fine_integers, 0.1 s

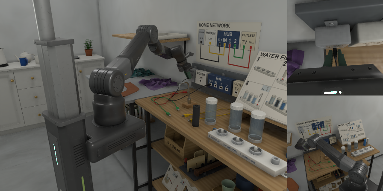R 878 129 909, 44 -14 -89, -29 -96 0, 14. Base. Camera -503 -806 1344, 66 68 -33, 71 -71 -3
87811,12901,90926,29490,-4346,7255,1422,0,0,0

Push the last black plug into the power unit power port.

87718,12918,90933,29473,-4372,7255,2770,-22,3,2
